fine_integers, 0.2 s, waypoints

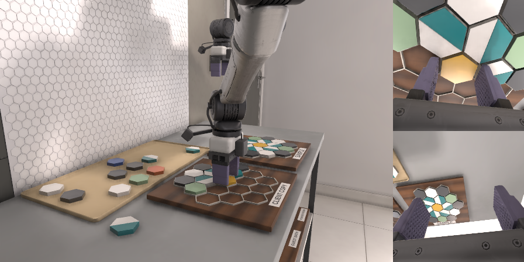R 230 -230 266, 0 0 -100, 0 -100 0, 94. L 5 251 38, 0 0 -100, 0 -100 0, 55. Base. Camera -243 872 309, 46 -86 -23, -88 -47 0
23005,-23033,26563,31411,7,8,9400,503,25132,3833,31378,-20,25,5464,0,0,0

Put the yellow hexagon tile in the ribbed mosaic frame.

23005,-23041,26565,31410,6,8,9400,490,25119,3899,31379,-10,30,5675,-2,16,0
